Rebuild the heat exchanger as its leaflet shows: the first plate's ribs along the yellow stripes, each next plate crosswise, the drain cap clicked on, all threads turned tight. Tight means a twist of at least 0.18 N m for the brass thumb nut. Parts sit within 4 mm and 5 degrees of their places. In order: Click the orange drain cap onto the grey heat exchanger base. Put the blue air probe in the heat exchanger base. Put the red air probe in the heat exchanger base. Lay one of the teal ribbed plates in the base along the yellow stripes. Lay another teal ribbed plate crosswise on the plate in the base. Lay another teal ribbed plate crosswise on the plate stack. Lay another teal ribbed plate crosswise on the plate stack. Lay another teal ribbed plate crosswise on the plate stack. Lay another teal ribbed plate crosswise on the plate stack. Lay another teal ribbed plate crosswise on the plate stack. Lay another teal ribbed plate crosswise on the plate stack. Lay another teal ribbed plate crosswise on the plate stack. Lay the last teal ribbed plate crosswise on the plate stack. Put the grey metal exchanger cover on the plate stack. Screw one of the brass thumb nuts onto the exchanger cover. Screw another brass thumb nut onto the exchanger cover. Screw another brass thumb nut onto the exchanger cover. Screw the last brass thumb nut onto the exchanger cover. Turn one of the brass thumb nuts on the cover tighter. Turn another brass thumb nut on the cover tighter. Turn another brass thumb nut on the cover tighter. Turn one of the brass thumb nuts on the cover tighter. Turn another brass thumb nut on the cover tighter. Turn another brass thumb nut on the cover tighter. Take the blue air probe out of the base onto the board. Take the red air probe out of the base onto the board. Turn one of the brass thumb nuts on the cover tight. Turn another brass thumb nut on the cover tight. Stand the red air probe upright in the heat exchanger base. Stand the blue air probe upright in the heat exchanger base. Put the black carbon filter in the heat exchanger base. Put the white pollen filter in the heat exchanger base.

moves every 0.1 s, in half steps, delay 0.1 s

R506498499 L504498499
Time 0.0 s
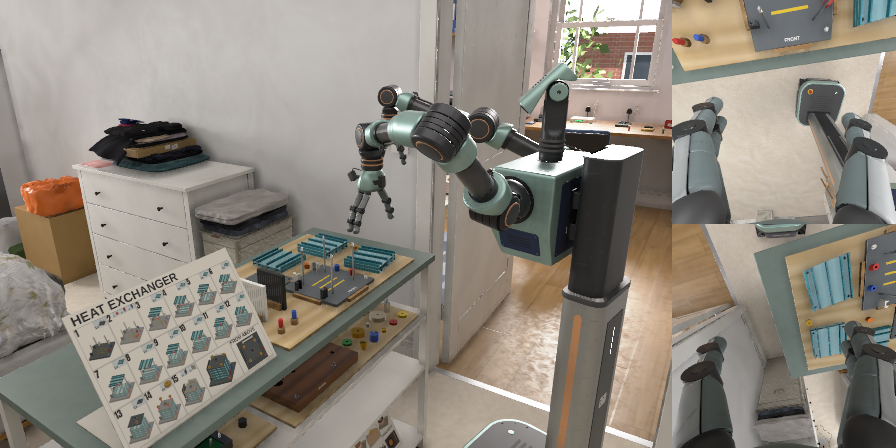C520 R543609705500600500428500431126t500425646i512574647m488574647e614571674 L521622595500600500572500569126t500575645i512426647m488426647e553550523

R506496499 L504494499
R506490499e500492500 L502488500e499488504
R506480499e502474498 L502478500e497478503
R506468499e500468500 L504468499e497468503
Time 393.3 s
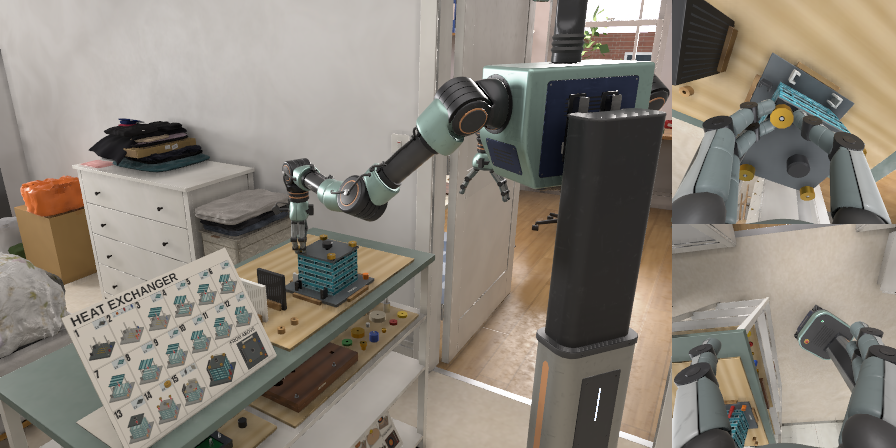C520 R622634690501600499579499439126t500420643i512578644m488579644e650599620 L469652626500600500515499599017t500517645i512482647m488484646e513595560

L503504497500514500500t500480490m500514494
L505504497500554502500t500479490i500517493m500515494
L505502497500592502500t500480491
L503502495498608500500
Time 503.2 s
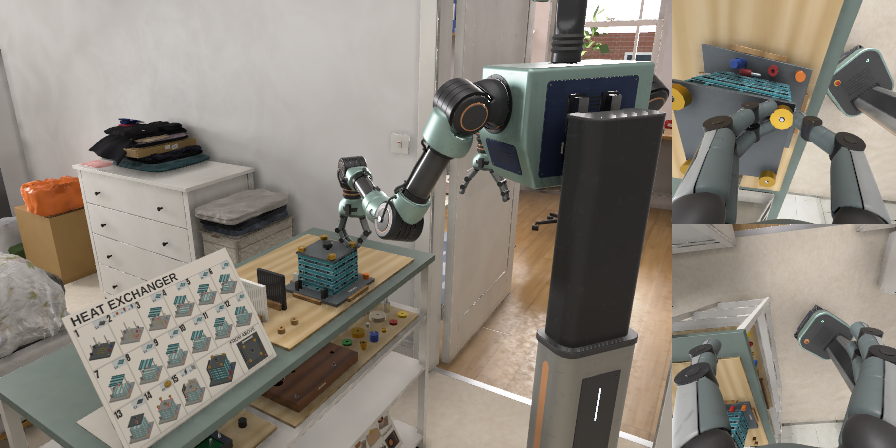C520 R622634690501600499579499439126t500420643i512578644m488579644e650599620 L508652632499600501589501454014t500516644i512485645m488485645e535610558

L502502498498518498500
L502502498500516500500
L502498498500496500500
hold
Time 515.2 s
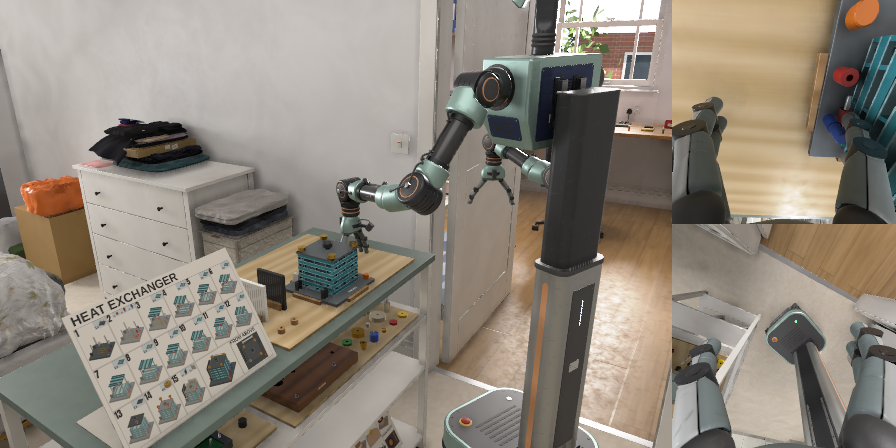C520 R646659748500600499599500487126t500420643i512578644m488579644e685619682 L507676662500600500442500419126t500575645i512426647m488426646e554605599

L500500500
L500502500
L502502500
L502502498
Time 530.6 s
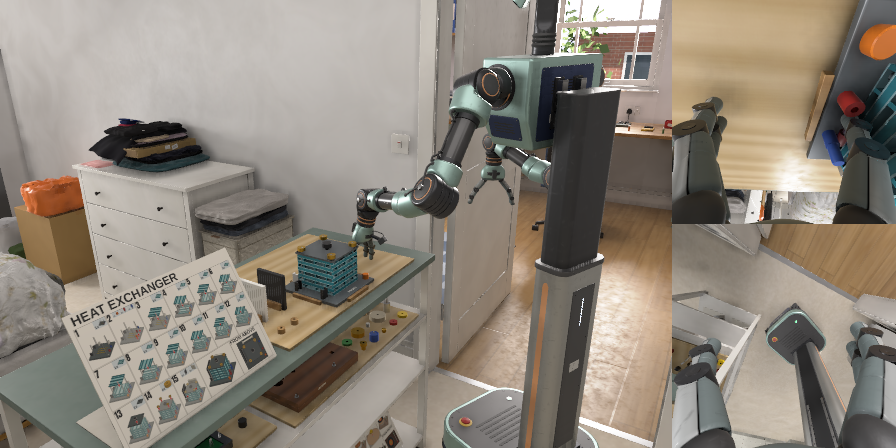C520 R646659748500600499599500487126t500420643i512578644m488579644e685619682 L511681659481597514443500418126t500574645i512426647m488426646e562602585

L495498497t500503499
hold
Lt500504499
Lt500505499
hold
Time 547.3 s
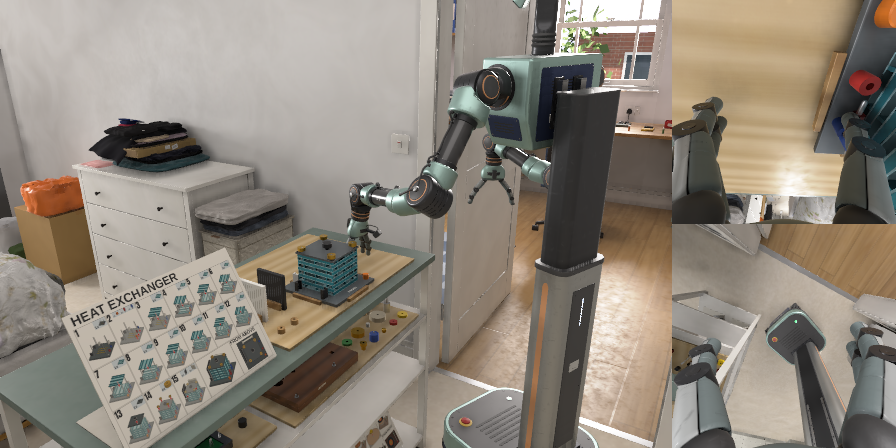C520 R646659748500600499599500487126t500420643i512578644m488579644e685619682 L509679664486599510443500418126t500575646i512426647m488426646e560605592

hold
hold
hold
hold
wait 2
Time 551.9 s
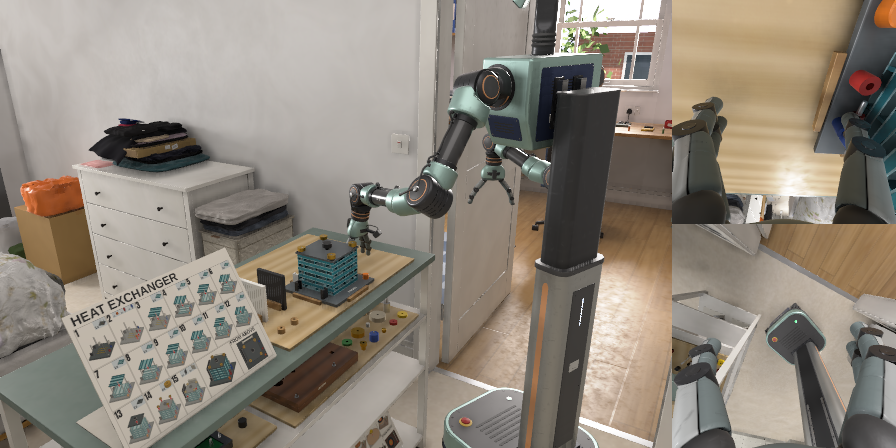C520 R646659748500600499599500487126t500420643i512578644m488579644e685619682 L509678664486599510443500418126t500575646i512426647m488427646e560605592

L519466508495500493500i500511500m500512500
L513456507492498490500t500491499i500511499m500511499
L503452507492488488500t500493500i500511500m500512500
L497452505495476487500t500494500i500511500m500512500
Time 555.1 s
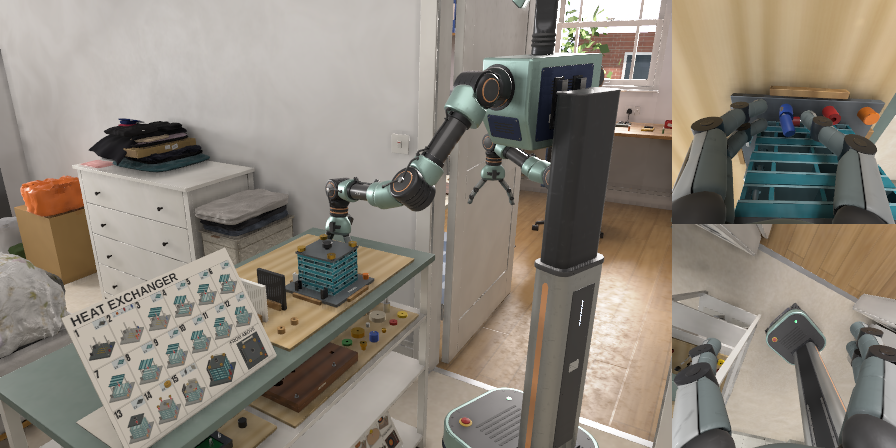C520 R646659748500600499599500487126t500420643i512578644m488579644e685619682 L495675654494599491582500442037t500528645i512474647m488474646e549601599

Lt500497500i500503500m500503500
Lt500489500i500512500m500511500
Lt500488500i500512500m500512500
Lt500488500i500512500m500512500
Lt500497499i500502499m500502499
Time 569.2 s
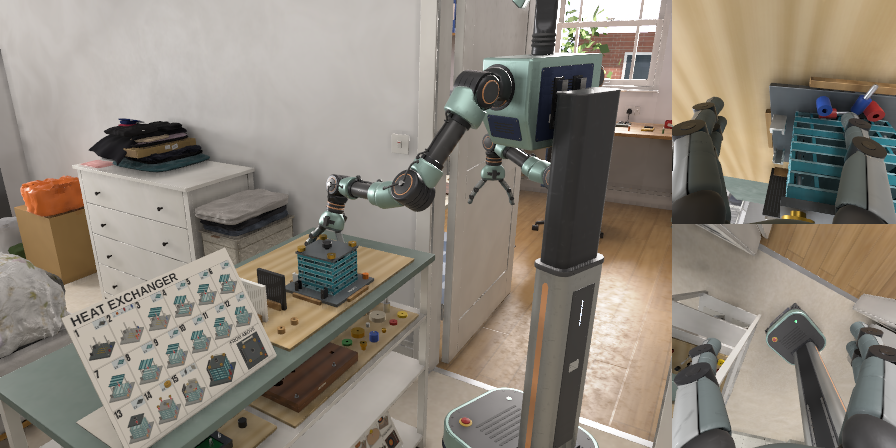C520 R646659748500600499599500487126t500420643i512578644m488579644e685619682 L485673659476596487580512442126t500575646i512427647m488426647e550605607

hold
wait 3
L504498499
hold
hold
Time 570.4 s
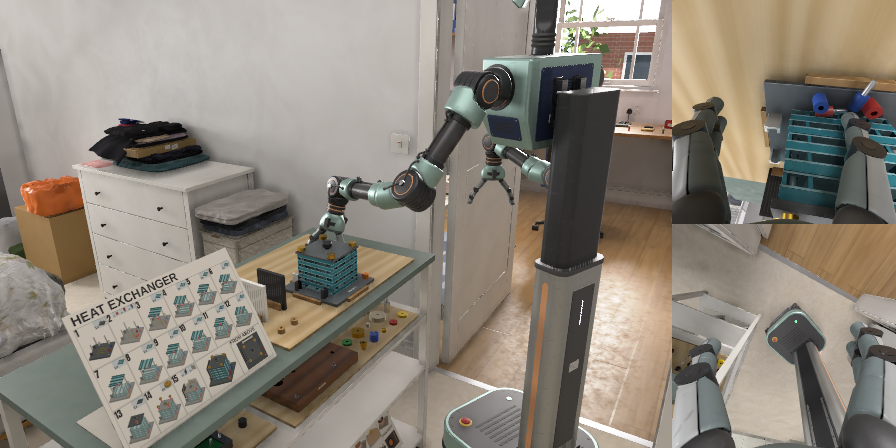C520 R646659748500600499599500487126t500420643i512578644m488579644e685619682 L486673656476596487580512441126t500575646i512427647m488426647e551604604

L508504490
L506506493
L503506497
L502506498
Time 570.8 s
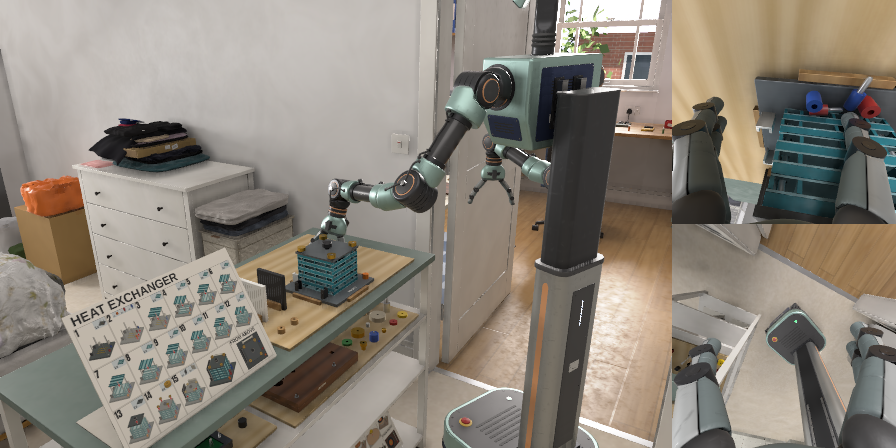C520 R646659748500600499599500487126t500420643i512578644m488579644e685619682 L487675654476596487580512442126t500575646i512427647m488426647e551604602

L504502501500502500500
L504500499
L504500499500500500500
L504500501
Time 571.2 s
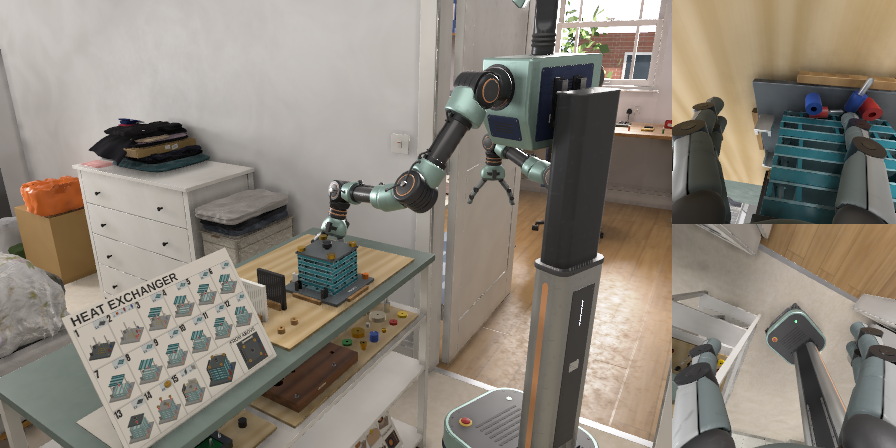C520 R646659748500600499599500487126t500420643i512578644m488579644e685619682 L487676654476596487580512441126t500575646i512427647m488426647e552604602

L505498503
L505498503
L505498503
L503498503
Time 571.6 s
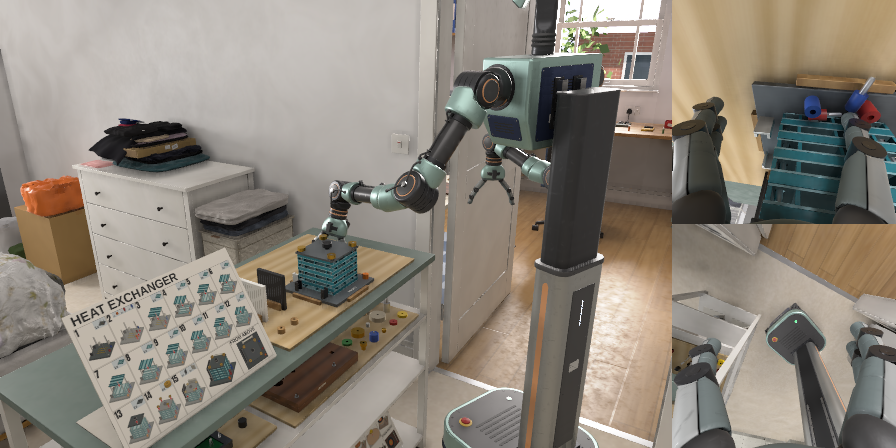C520 R646659748500600499599500487126t500420643i512578644m488579644e685619682 L488676655476596487580512441126t500575646i512427647m488426647e552605603

L503498503
L505498503
hold
hold
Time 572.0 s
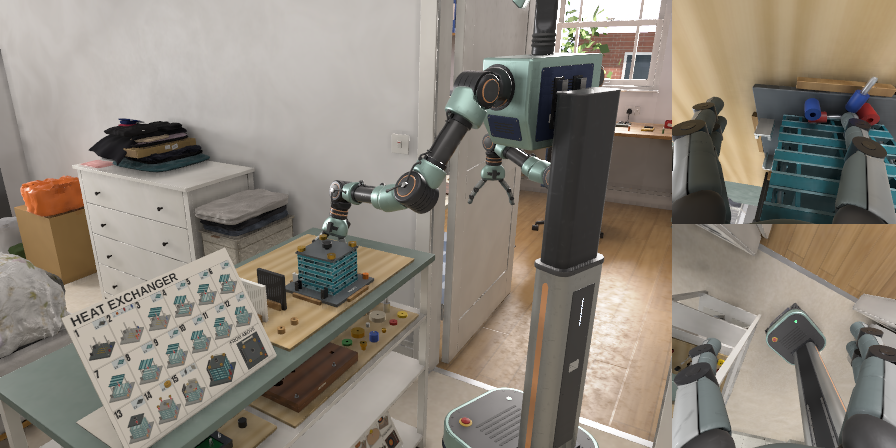C520 R646659748500600499599500487126t500420643i512578644m488579644e685619682 L488677656476596487580512441126t500575646i512427647m488426647e552605603

hold
L502494498t500492500i500508500m500509500
L500488498t500488500i500512500m500512500
L500484498i500511499m500510499
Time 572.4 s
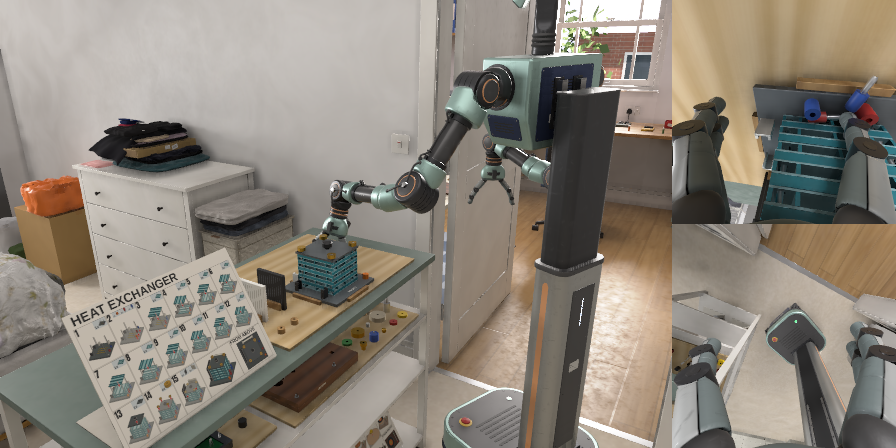C520 R646659748500600499599500487126t500420643i512578644m488579644e685619682 L488676656476596487580512441122t500570646i512431647m488431648e552605603

L502480498t500492499i500511499m500510499
L504476501t500494500i500511500m500511500
L505472503t500494500i500513500m500512500
L508472500t500494500i500513500m500512500
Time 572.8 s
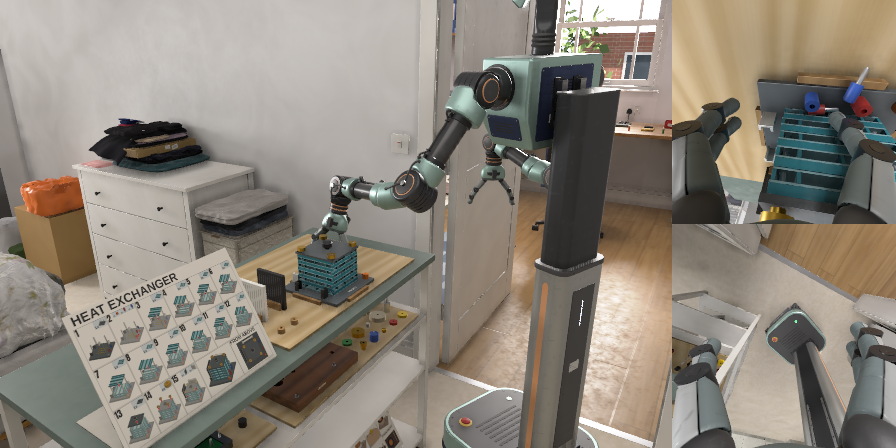C520 R646659748500600499599500487126t500420643i512578644m488579644e685619682 L488672656476596487580512441097t500559646i512446646m488445647e551604602

L511476496500500498500t500493500i500512500m500511500
L516482493501500496500t500492499i500512500m500512500
L522488493501502494500t500492499i500512500m500512500
L525492491501502494500t500491500i500512500m500512500
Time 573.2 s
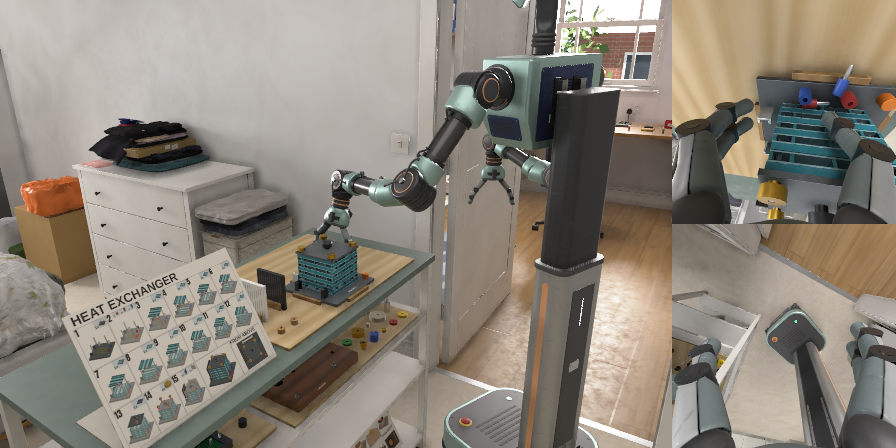C520 R646659748500600499599500487126t500420643i512578644m488579644e685619682 L490668655478597488580511441074t500551646i512461646m488459647e550602599

L525494489501502494500t500491500i500512500m500512500
L525498491502500492500t500490500i500512500m500512500
L525500491500500492500t500488500i500512500m500512500
L525500491499502494500t500488500i500505500m500507500
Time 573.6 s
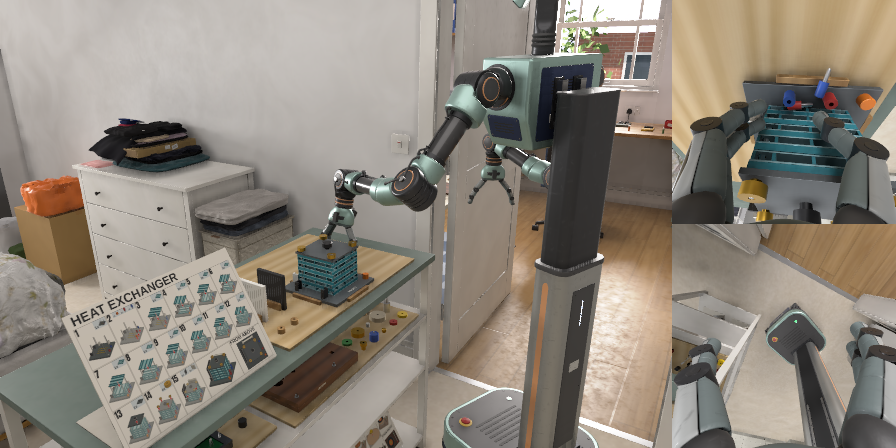C520 R646659748500600499599500487126t500420643i512578644m488579644e685619682 L495667653483598489580507440049t500540645i512475647m488473647e550600595

L526498492501502494500t500488500i500505500m500506500
L527500490501502494500t500488500m500504500
L525500489502502492500t500497500i500501500m500502500
L525502491502502492500t500494498i500506498m500507498
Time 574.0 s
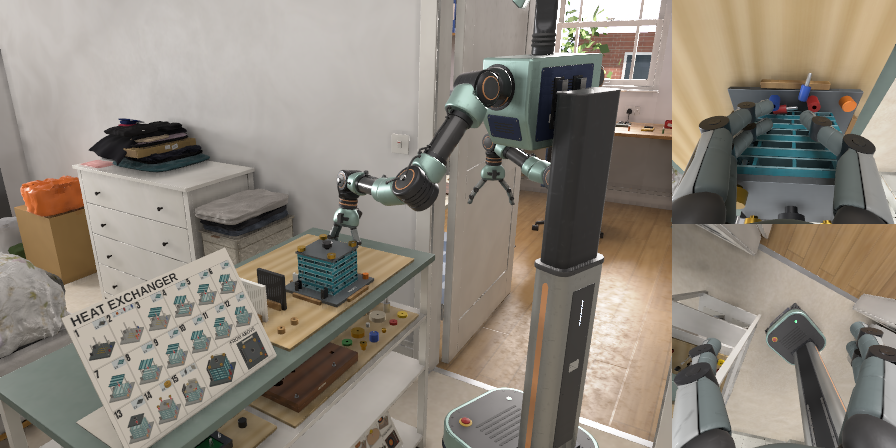C520 R646659748500600499599500487126t500420643i512578644m488579644e685619682 L501668651487599489579503439027t500525645i512481647m488480647e550599591

L523504491501502494500t500497500i500501500m500501500
L523508491501500494500t500495499i500503499m500503499
L522512493501500494500t500491497i500506498m500506498
L517516496503502497500t500501500i500499500m500499500
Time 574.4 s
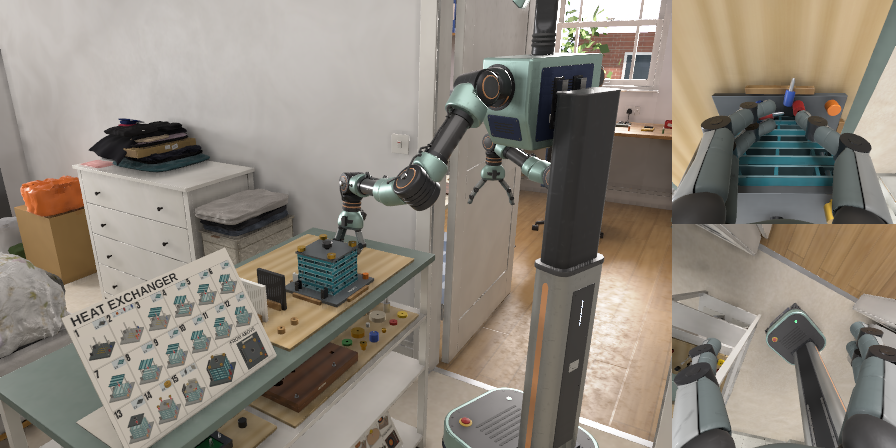C520 R646659748500600499599500487126t500420643i512578644m488579644e685619682 L505670649492599490579500438020t500521645i512484646m488484646e550597588

L513518497t500497500i500502500m500502500
L507510497500500498500t500502503i500495502m500495502
Lt500501501
L502498498i500497501
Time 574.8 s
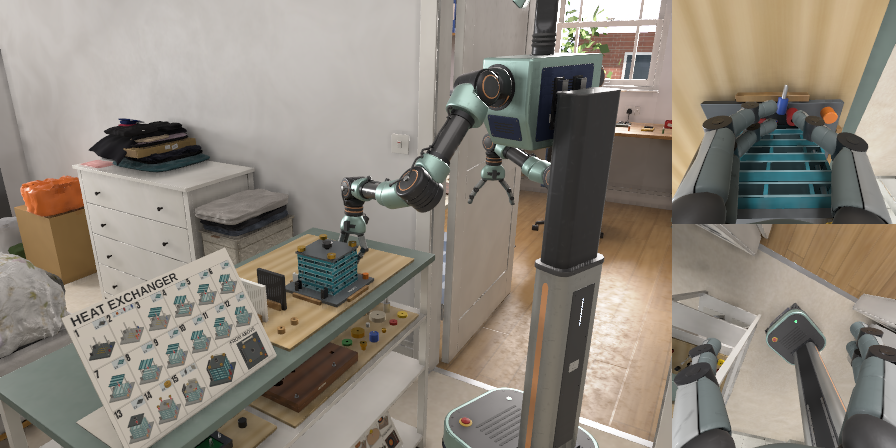C520 R646659748500600499599500487126t500420643i512578644m488579644e685619682 L507673649494599491578499438018t500519645i512484646m488484646e552598588

Lm500499500
L502498498
L502506500
L502516500500502500500
L502520500
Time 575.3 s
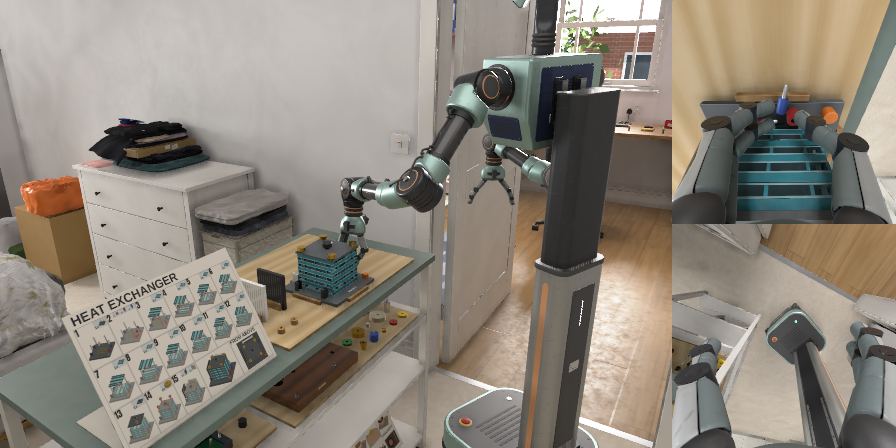C520 R646659748500600499599500487126t500420643i512578644m488579644e685619682 L507674649494599491578499438021t500520645i512482647m488482647e552599588

L502520498
L502520498
L502518500
L502510500
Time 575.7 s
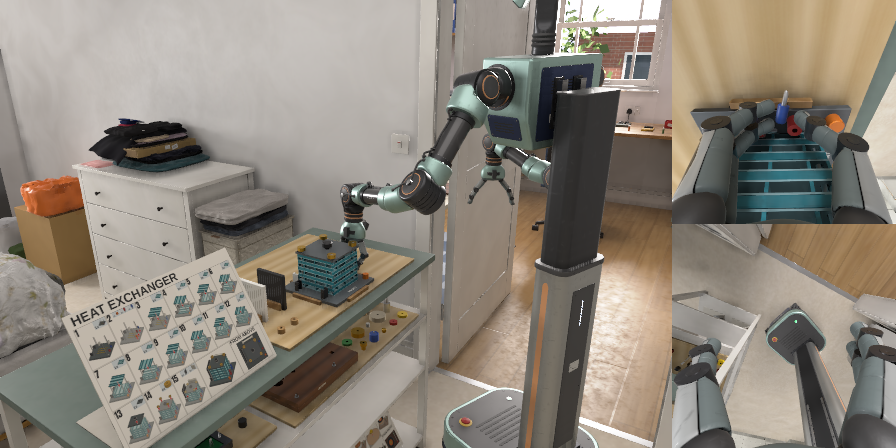C520 R646659748500600499599500487126t500420643i512578644m488579644e685619682 L507679649495599491578499437021t500520645i512482647m488482647e555601591

hold
hold
hold
Lt500496500i500505500m500505500
hold
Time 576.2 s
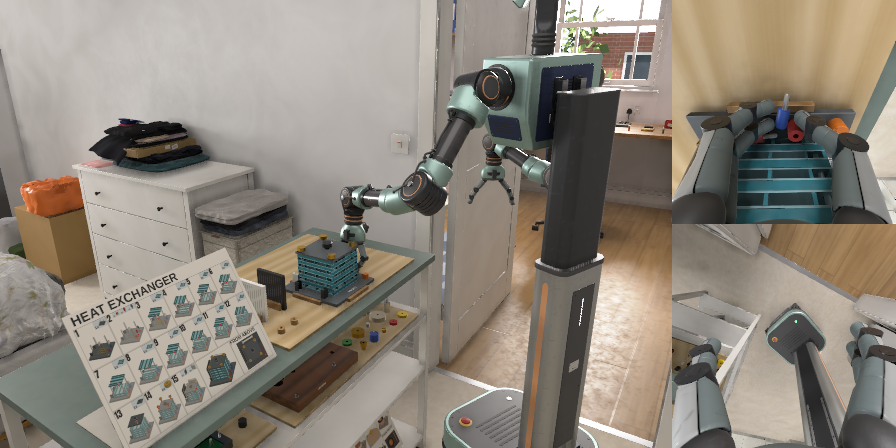C520 R646659748500600499599500487126t500420643i512578644m488579644e685619682 L507680649494599491578499437021t500520645i512482647m488482647e555602591

Lt500496500i500505500m500505500
Lt500496500i500505500m500505500
Lt500496500i500505500m500505500
Lt500496501i500505500m500501500
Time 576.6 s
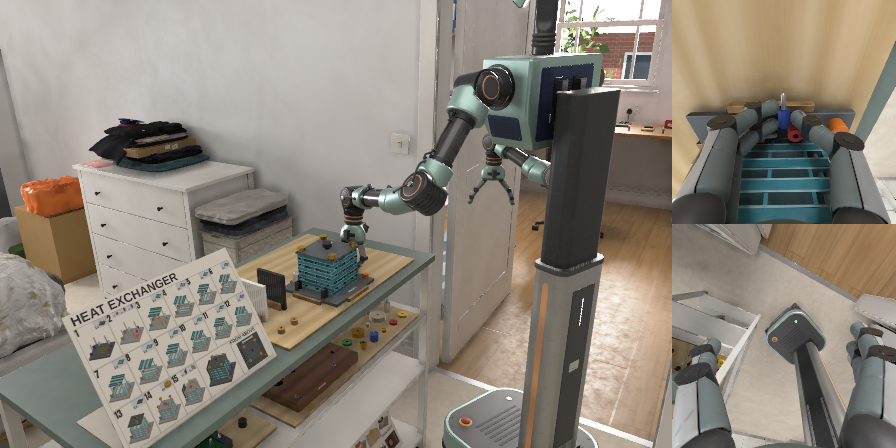C520 R646659748500600499599500487126t500420643i512578644m488579644e685619682 L507680649494599491578499437011t500515645i512487647m488487647e555602591

Lt500499499i500502499m500502499
Lt500496498i500504498m500505498
hold
Lt500494498i500505498m500506498
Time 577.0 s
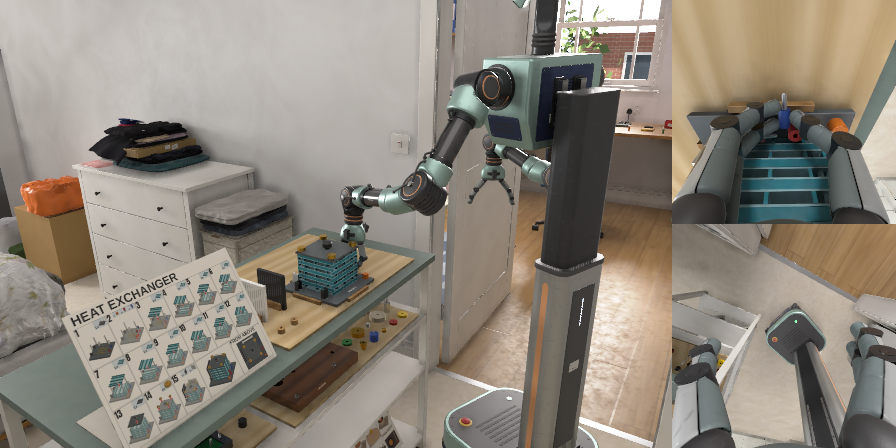C520 R646659748500600499599500487126t500420643i512578644m488579644e685619682 L507680649494599491578499437009t500515645i512489647m488488647e555602591

L504490501
L507476504
L508466508
L510464512
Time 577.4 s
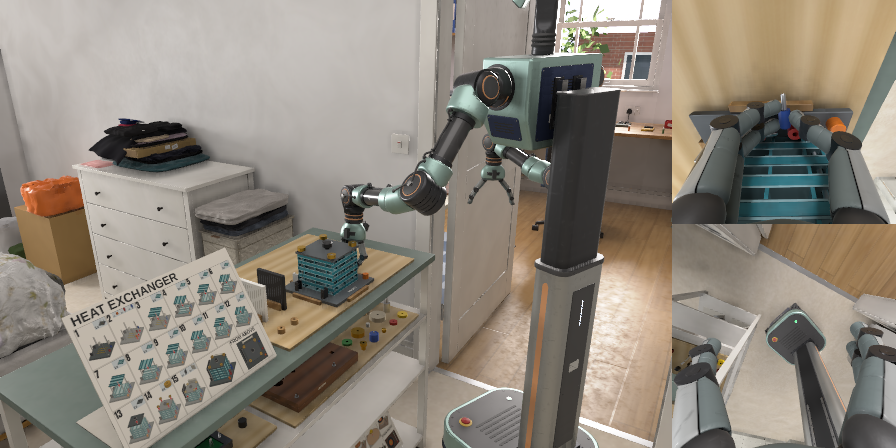C520 R646659748500600499599500487126t500420643i512578644m488579644e685619682 L507678649494599491578499437008t500514645i512489647m488489647e555602591

L508474510
hold
hold
hold
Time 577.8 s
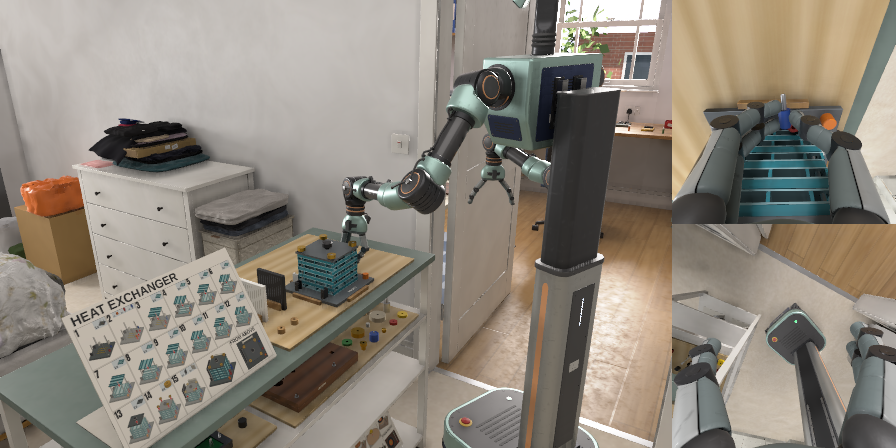C520 R646659748500600499599500487126t500420643i512578644m488579644e685619682 L509673651494599491578499437008t500514645i512489646m488489647e554601590

hold
L495490523500494500500
L485486548500486500500
L477496569502478500500
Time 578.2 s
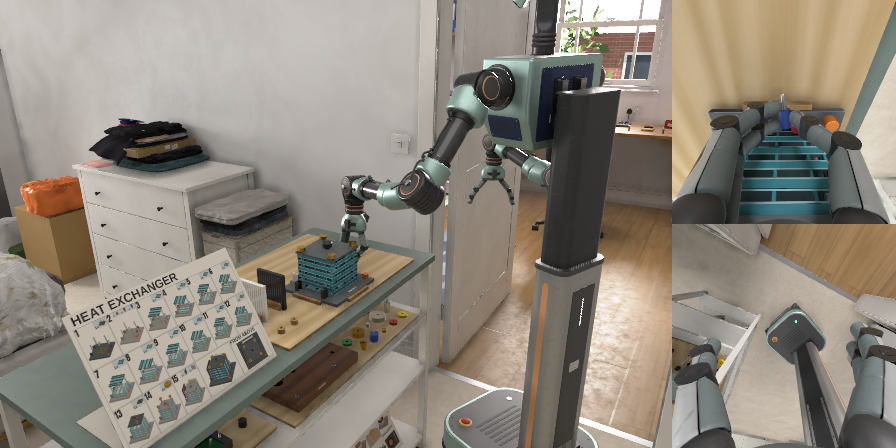C520 R646659748500600500599500487126t500420643i512578644m488579644e685619682 L507672655495599491580499440008t500514645i512489646m488489647e554602592

L473514576502476500500
L473522578500474500500
L473526574500474500500
L479534557502480502500
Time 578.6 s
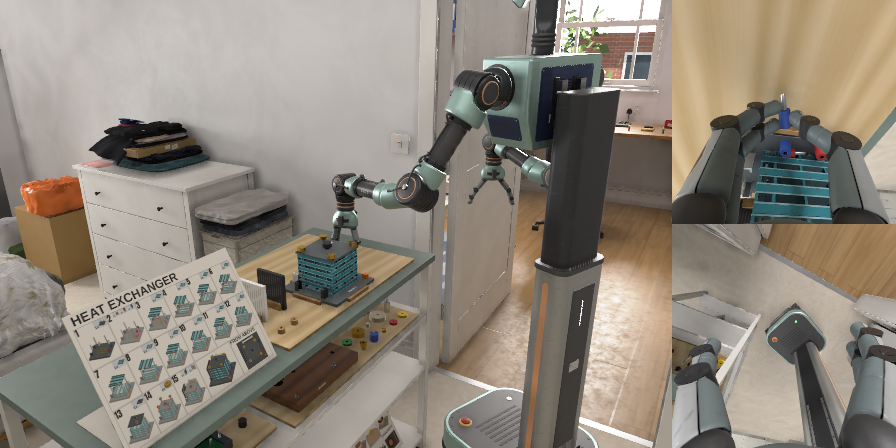C520 R646659749500600499599500487126t500420643i512578644m488579644e685619682 L501676671497600491590499456008t500514645i512489646m488489647e554608613

L488538536502486502500
L497526516
L502510502
L502504498
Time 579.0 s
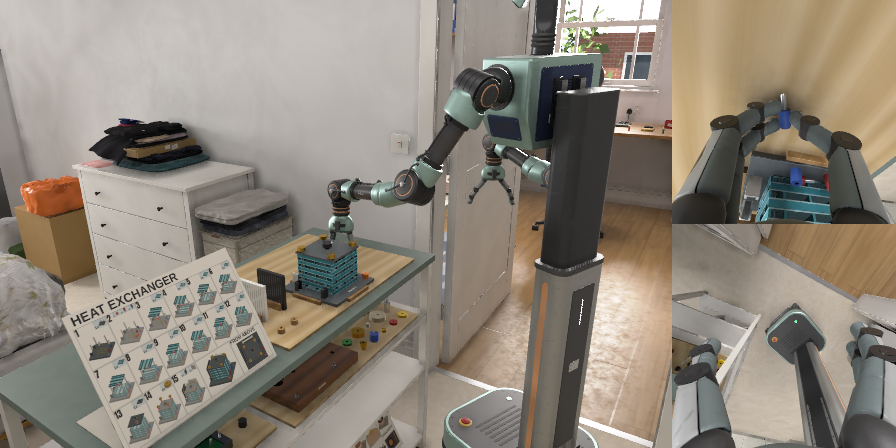C520 R646659748500600499599500487126t500420643i512578644m488579644e685619682 L498683678498600491593499464008t500514645i512489646m488489647e554608627

L502504498
hold
L502500498
Li500502500
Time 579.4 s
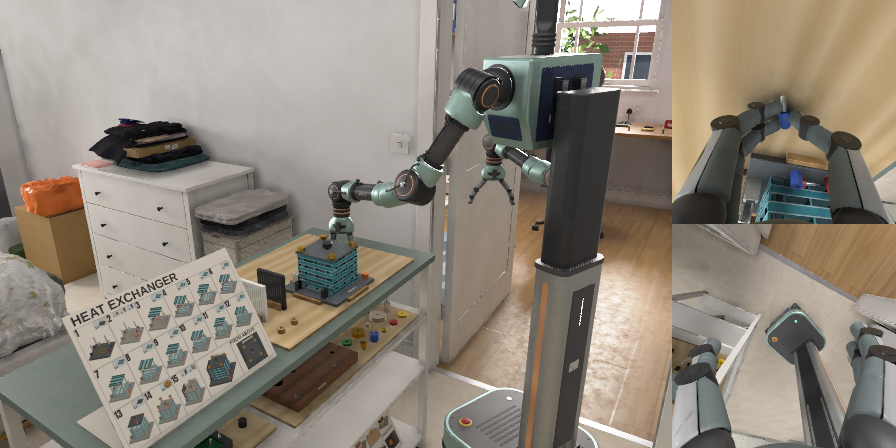C520 R646659748500600499599500487126t500420643i512578644m488579644e685619682 L498684678497600492593500463007t500514645i512490646m488489647e554608627

hold
Lt500496499m500503499
Lt500499500i500501500m500501500
Lt500501500i500499500m500499500
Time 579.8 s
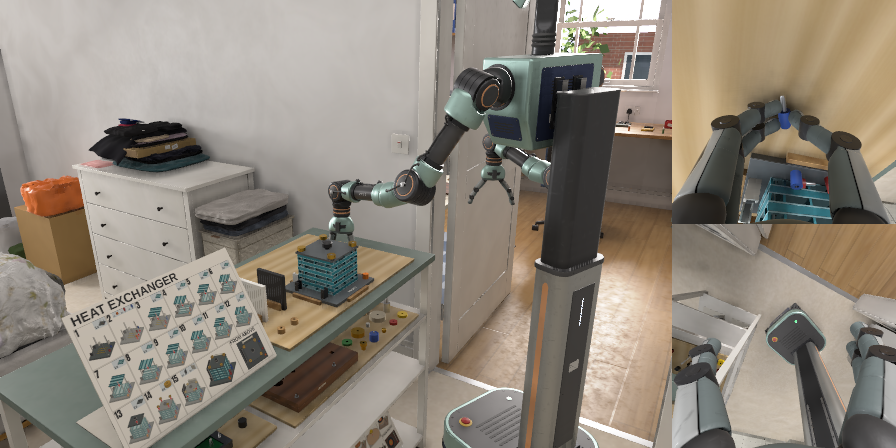C520 R646659748500600499599500487126t500420643i512578644m488579644e685619682 L498684678497600492593500463007t500514645i512490647m488489647e554608627

Lt500502500i500498500m500498500
Lt500503500i500496500m500497500
Lt500504500i500495500m500495500
Lt500507500i500490500m500493500
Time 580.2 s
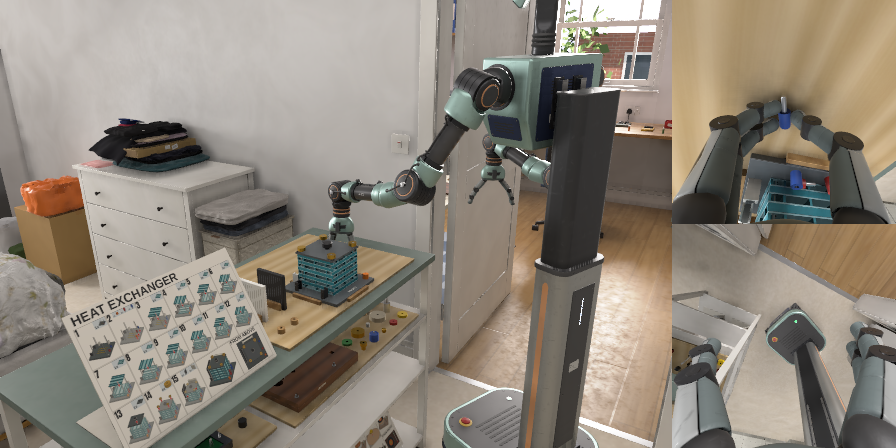C520 R646659748500600499599500487126t500420643i512578644m488579644e685619682 L498684678497600492593500463012t500516646i512489646m488487647e554608627

Lt500504500i500489501
Li500489501
Li500491501
hold
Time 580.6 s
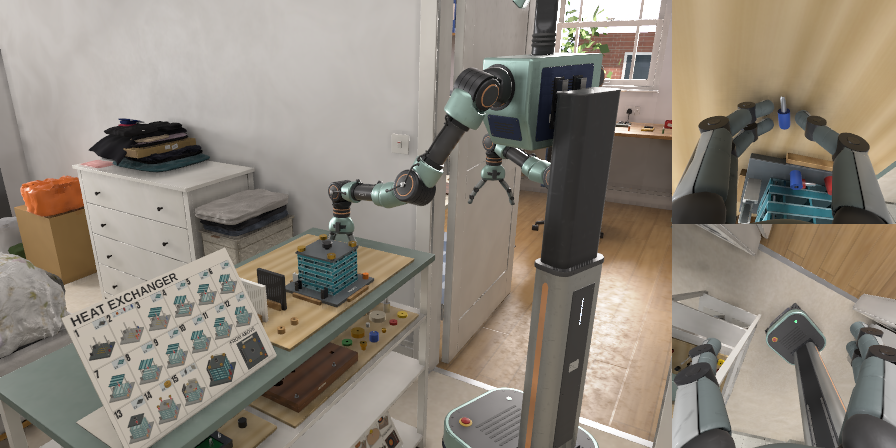C520 R646659748500600499599500487126t500420643i512578644m488579644e685619682 L499684678497600492593500463024t500521646i512480646m488481647e554609627

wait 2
Li500498501
L500496498
L500482498i500499502
L502468498i500501501
